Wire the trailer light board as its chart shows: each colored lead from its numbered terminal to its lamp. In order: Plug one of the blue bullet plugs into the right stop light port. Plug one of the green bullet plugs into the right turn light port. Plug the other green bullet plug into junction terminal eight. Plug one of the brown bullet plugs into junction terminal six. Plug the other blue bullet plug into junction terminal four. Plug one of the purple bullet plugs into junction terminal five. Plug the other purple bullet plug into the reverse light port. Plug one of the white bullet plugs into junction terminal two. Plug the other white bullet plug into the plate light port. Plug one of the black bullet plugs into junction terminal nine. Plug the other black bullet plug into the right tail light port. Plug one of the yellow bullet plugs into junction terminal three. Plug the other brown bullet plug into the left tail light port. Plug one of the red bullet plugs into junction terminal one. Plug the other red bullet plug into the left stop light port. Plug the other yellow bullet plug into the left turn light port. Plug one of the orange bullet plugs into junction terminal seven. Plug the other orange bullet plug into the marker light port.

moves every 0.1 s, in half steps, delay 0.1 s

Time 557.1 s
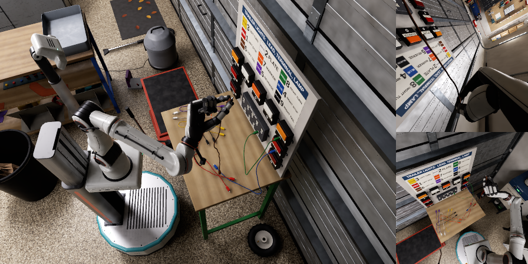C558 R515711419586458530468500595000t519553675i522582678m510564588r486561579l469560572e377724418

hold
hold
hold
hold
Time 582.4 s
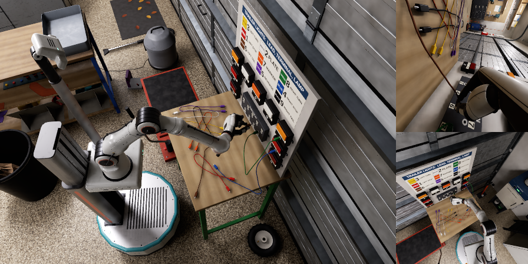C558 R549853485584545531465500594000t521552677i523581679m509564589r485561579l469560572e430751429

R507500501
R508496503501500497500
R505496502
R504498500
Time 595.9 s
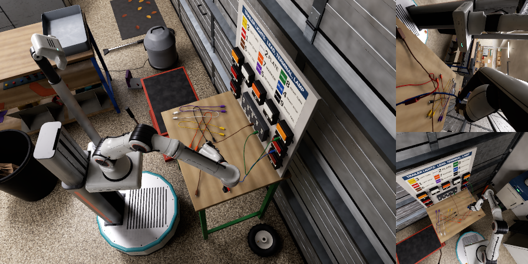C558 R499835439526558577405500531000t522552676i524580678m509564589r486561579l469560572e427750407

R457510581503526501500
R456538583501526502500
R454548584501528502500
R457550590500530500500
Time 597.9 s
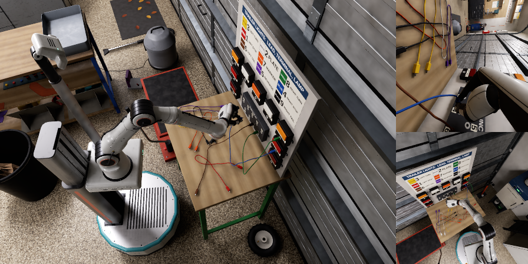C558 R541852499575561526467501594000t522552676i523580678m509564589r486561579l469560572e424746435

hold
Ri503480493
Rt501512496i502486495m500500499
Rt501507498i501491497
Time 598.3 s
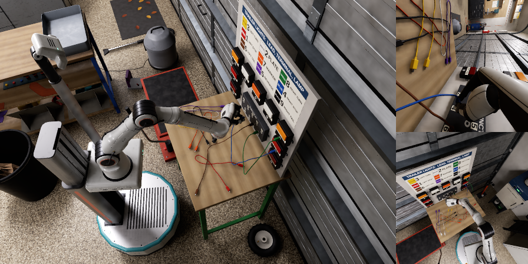C558 R543852499575561526467500594000t522552676i523580678m509564589r486561579l469560572e426748436

hold
Rt501508498
R498496496
hold
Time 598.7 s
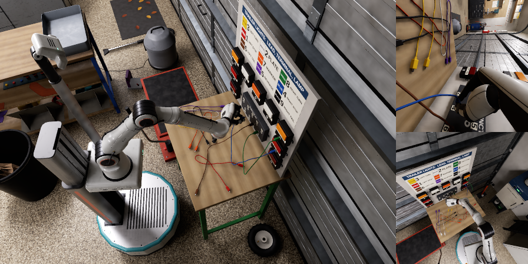C558 R543852499575561526467500594000t522550676i523580678m509564588r486561579l469560572e426748436

hold
R499498498
hold
hold
hold
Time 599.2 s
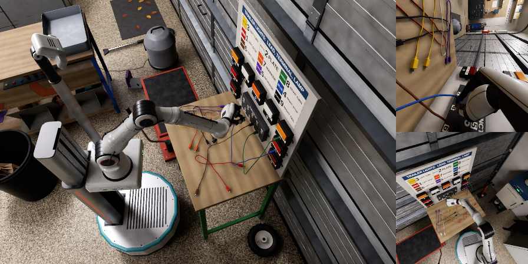C558 R544852499575561526467500594000t522550676i523580678m509564588r486561579l469560572e427748436

hold
R504498500500502500500
R510498502500504500500
R511498504500506500500
R509496505500506500500
R509496505500506500500
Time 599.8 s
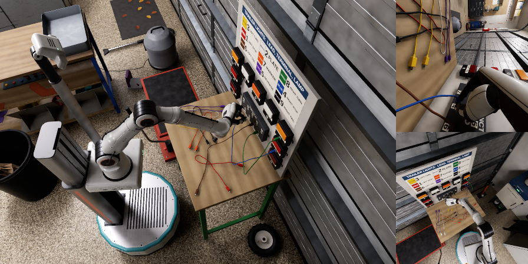C558 R546852500576561524469500595000t522550676i523580678m509564588r486561579l469560572e427749436

R508498503
R507498501
R507498501
R507498501
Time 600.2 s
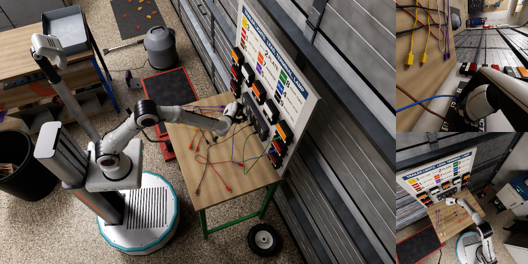C558 R548852501576561522472500596000t522550676i523580678m509564588r486561579l469560572e428750437

R504498500
R504496500
hold
Rt501511497i501491497m500500501
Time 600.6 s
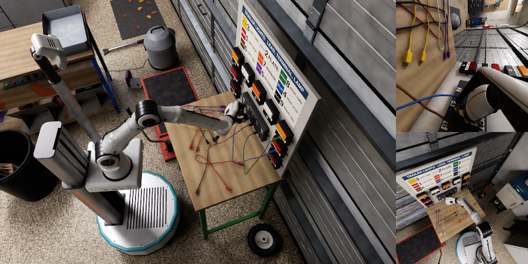C558 R549852501576561522472500596000t522550676i523579678m509564588r486561579l469560572e429751438

Rt501513496i502489496
Rt501515495i502487495
Rt502517495i503484495
Rt502514496i502487496
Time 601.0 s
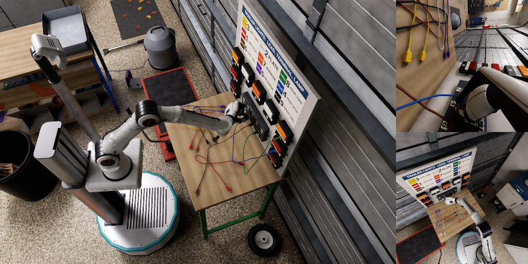C558 R549852501576561522472500596000t521551676i523579678m509564589r486561579l469560572e429751438

Rt502511497i502488496m500500499
Rt502513496i502486495
Rt502517494i503483493
R504498498t502519493i503481492
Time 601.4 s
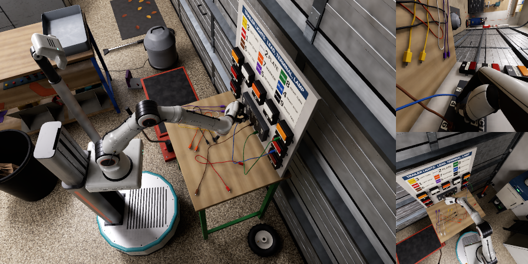C558 R549852501576561522472500596000t522551676i523580678m509564589r486561579l469560572e429751438

R506498499t502520493i503480492
R507498501
R510498502
R512498501
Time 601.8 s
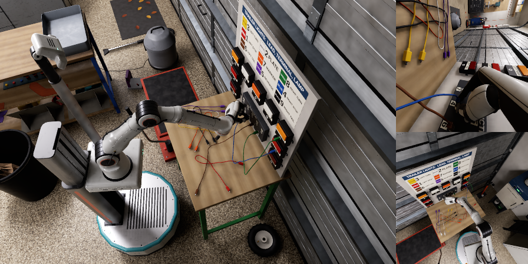C558 R550852502576561522472500596000t522551676i523579678m509564588r486561579l469560572e429751438

R514498502
R517498503
R517498503
R512500501
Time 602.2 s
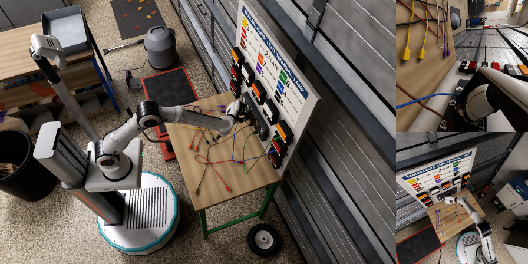C558 R552852502576561522472500596000t522551676i523579678m509564588r486561579l469560572e430752438

hold
R511498499502502499500
hold
hold
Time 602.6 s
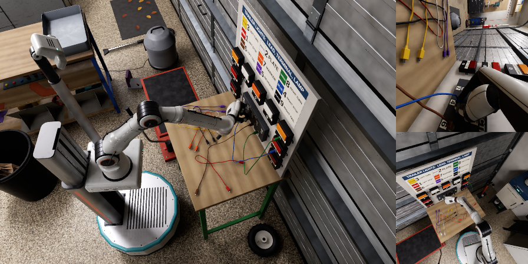C558 R552852502576561522472500596000t522551676i523579678m509564588r486561579l469560572e430753438

R504498498
R498498496
R496498495
R495498494
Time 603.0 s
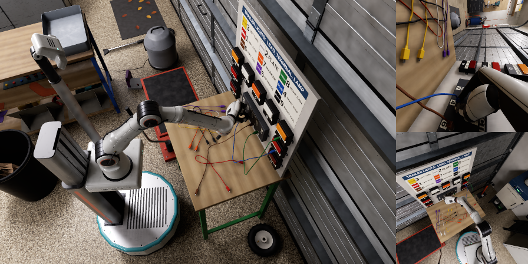C558 R551852502576561522472500596000t522551676i523579678m509564588r486561579l469560572e430752438

hold
R496498495
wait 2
Rt501510497i502489496
R498498496t501500500i500499500
Rt500499500i500501500
Rt500498500i500501500
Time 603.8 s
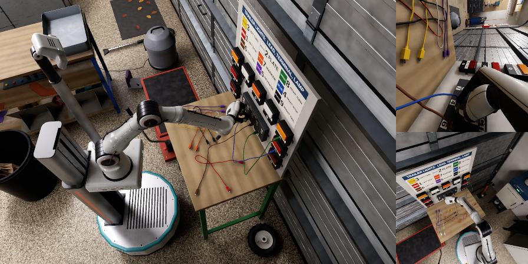C558 R551852502576561522472500596000t521551676i523580678m509564588r486561579l469560572e430752438

Rt500498500i500502500
R494496496t500497500i500502500
R478490491t500495500i499507499m500498506r500498505l501497503
R457482485m500499506l500498504
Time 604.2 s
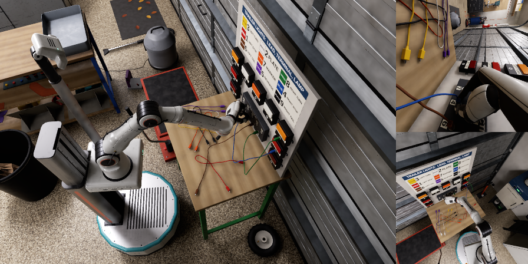C558 R551852502576561522472500596004t521548676i523583678m509564588r486561579l469560572e430752438

R436478482i499505500m500498511r500497510l501497508
R423480488m500500507l500500505
R425498525501500497500m500501506r500500505l501499503
R432518566501500493500m500501505r500500503l500500502
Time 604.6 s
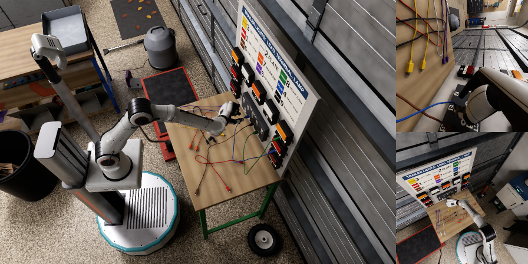C558 R539848499577560522472500596010t521544676i522590678m509562599r486558589l469556580e421743436

R441532590501500493500m500500503r500500503l500500502
R447532592501500493500m499500503l500500502
R450532591503500492500m499500502r500499502l501500502
R451534588503500492500l501500502
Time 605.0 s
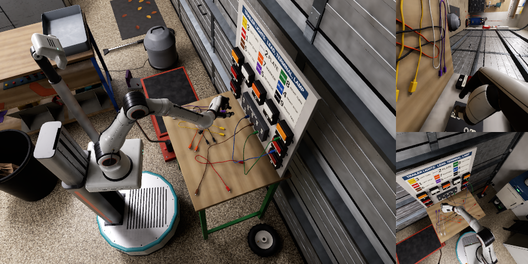C558 R527854516579557522473500596011t521544676i522590678m509562603r486558592l469556582e417742443

R456542575503498492500m500499502l501500502
R464548559503498492500l500499501
R477554540504498494500
R488552521
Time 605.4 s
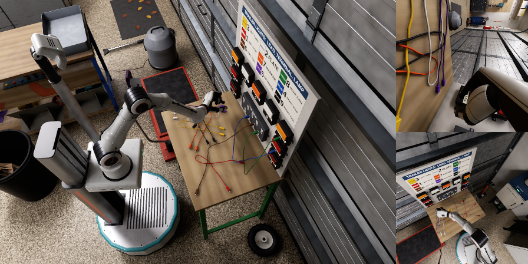C558 R518863532582552522473501596010t521544676i522590678m509562605r486557593l470556584e418746453

R495548507
R497538499501500497500i500499500
R497520499m499500500
R497504499
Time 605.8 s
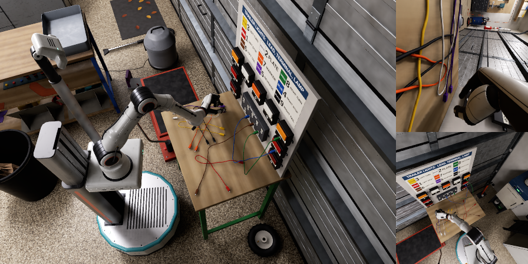C558 R517874535583550523473500596010t521544676i522590678m509562606r486557593l469555584e422752458

hold
R498498496
R499500498i501500500
R500510500
R503520501500498500500m499500500
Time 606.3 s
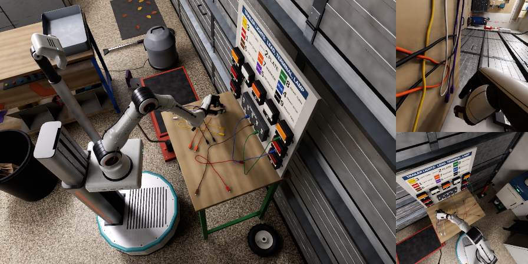C558 R517875536584550523473500596010t521544676i522589678m508561606r486557593l469555584e423753458

R503526501
R504524498503498501500
R501522497m499500500
R501518497
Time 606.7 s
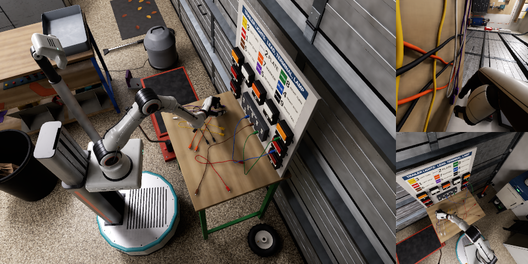C558 R517880536583550524472500596010t521544676i523589678m507562606r486557593l469555584e426757460

R498514501i501500500m499500500
R497510499m499500500
R499508498
R498506496m499500500
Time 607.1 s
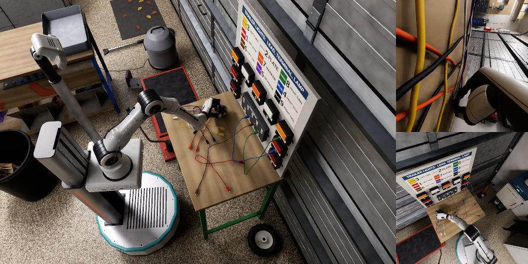C558 R518884536583550525472499596010t521544676i525588678m506562606r486557593l469555584e428760460

R498504496i500501500m499500500
Rm498500500
hold
hold
Ri500502500m498499495
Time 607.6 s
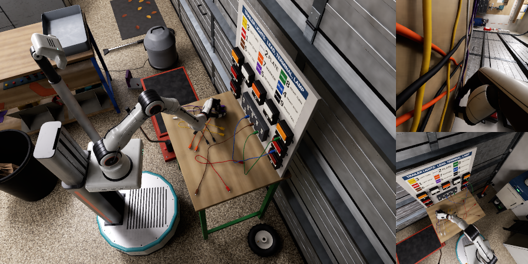C558 R518884536583550525472499596010t521544676i525588678m505562606r486557593l469555584e428761461

Ri499502500
Rm499499495
Ri498502500m500499495
Rm500499495
Rm500499495
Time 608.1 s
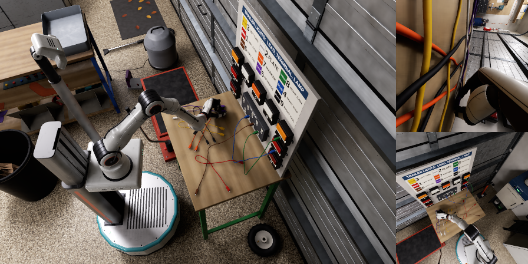C558 R518885536583550525472499596010t521544676i525588678m505561601r486557593l469555584e429761461

Ri498501501m501499496
Rm501498496
Rm501498497
Rm502498497
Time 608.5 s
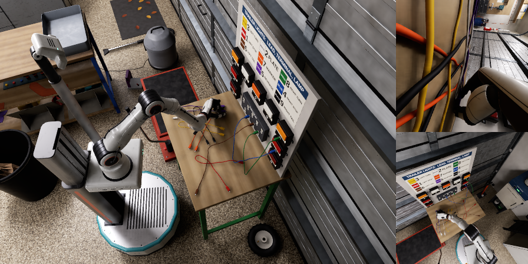C558 R518885536583550525472499596009t521544676i523589678m506560595r486557593l469555584e429761461

Ri499501500m501498497
hold
Rt500502501i500496500m501504514
R497500499t500504501i500494500
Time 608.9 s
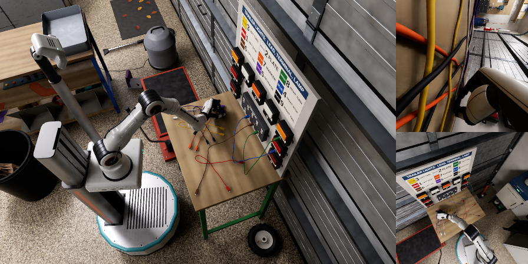C558 R518885536583550525472499596008t521544676i522589678m508557591r486557593l469555584e429761461

hold
Rt501506499i501492499
Rt501507499i501492499
R498502496
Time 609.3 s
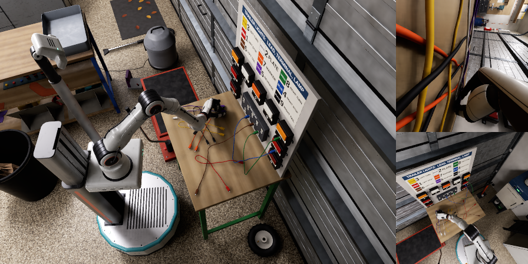C558 R518885536583550525472499596004t521548677i522585679m509562606r486557593l469555584e429761461

Rt500503499i501495498l501500500
Rt501509497i502487496m500500496r500501497l501501498
Rt502517494i504480492r500500496l501501496
Rt502519493i504478492m500500495r500500496
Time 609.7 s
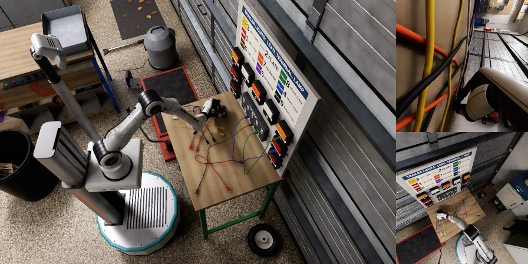C558 R518885537583550525472499596000t521551676i522582678m509562605r486557593l470556584e429761461

Rt502520493i504478492m500500495r500500496l501501496
Rr500500496l501501497
R497496493m500500496r500500496l501501497
R493474486m500500496r499501496l500501497
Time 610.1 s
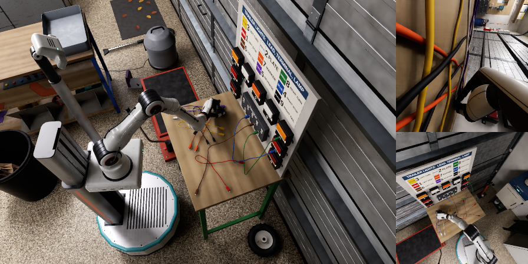C558 R518885537583550525471499596000t521552676i523581678m509562599r486557587l470557579e429761461

R487454473498504501500t503519494i503480493m500500496r499501496l500501497
R476450450499512498500i503481493m500500496r500501496l500501497
R463460429499520498500t503520493i503480492m500500496r500501497l500501497
R460470422500528500500m500500496
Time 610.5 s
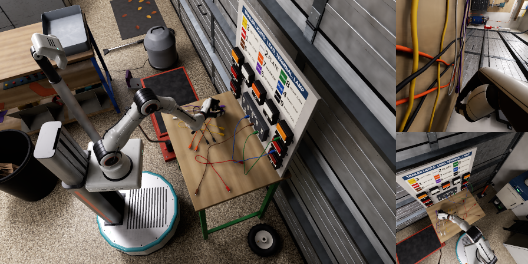C558 R515878530584550521475500597000t521551676i523580678m509563594r486558583l470558575e424753457

R462476425500534500500t504521493m500501496r499502498l500501498
R466482434497538499500
R470482439497540499500
R472484442497538499500r500502499
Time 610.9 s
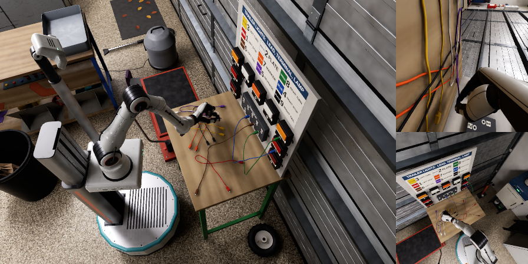C558 R507873514586550502498499600000t521551676i523579678m509564589r486559580l469560572e414744454

R473484444497538499500
R473484449497538499500
R473484449497540499500
R473484444499540498500
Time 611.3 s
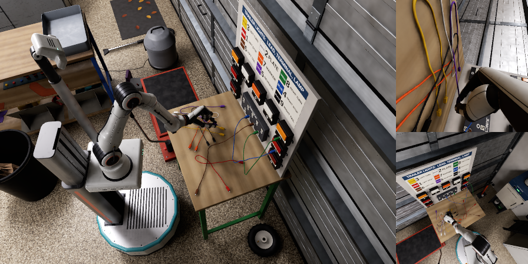C558 R501870501584551479525500597000t521551676i523579678m509564589r486561579l469560572e406739454

R475484443499540498500
R472484438497540499500
R469482435497540499500
R465478423497540499500
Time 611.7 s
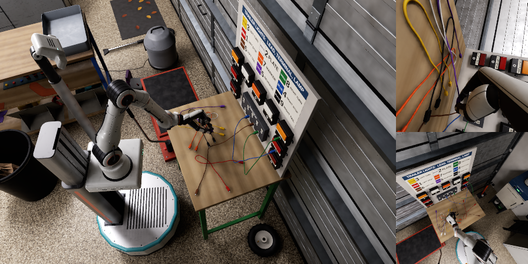C558 R495866487574551456551500586000t521551676i523579678m509564589r486561579l469560572e400736455

R462470416498536501500
R457454421498528501500
R458434440497518499500
R468416480495508498500
